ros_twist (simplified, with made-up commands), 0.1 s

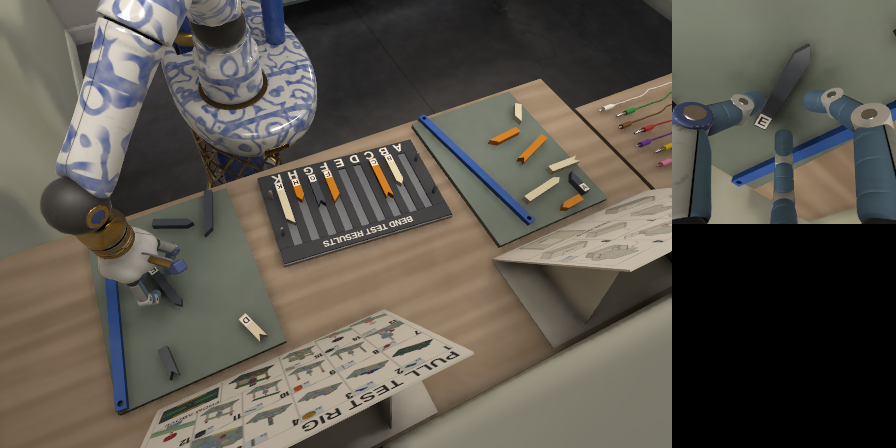R 463 -279 60, -1 3 -100, 32 -95 -3, 38, tips 0 -27 147, 23 14 147, -23 13 146. Base. Camera 846 -123 751, -44 23 -87, 42 91 3

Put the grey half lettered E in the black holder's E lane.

twist: {linear: {x: 0.000, y: -0.001, z: -0.066}, angular: {x: 0.01, y: 0.01, z: 0.09}}
gripper: {position: 0.038}
thumb: {thumb_x: 0.000, thumb_y: 0.000, thumb_z: 0.000}
index: {index_x: 0.000, index_y: 0.000, index_z: 0.000}
middle: {middle_x: 0.000, middle_y: 0.000, middle_z: 0.000}
cmd_vel: {linear: {x: 0.000, y: 0.000}, angular: {z: 0.00}}
